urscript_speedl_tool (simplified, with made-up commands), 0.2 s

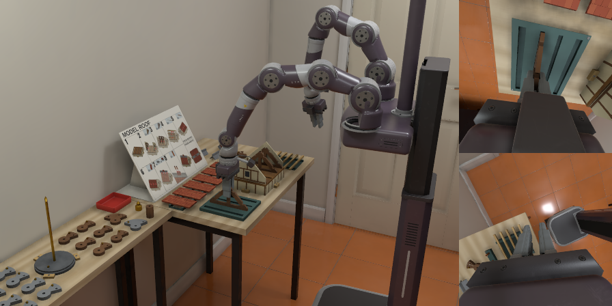R 397 759 2240, 25 94 21, 77 -7 -63, 18. L -3 880 1787, 0 100 -1, 46 0 89, 11. Base. Camera 948, 0 37 93, 100 0 0

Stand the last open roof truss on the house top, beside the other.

right: speedl(in_tool([0.000, 0.000, 0.000, 0.00, 0.00, 0.00]), a=5)
right: rq_move(207)
left: speedl(in_tool([0.001, 0.043, -0.125, 0.00, 0.00, 0.00]), a=5)
left: rq_move(254)
set_base([0.000, 0.000, 0.00])
